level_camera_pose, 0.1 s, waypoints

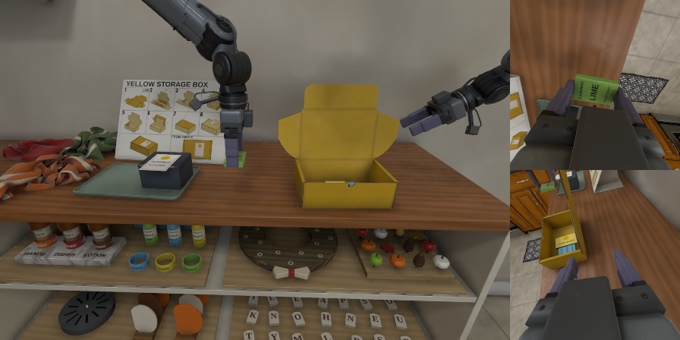R 446 217 777, -84 53 13, 14 -1 99, 70. L -52 256 652, 0 100 0, -7 0 -100, 75. Base. Camera 383, 0 41 91, 100 1 0
R611554444416553513514499599070 L487564413500600500493500400075 B500500500

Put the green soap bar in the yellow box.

R611554444417554512514499599070 L502564412500600501490501400072
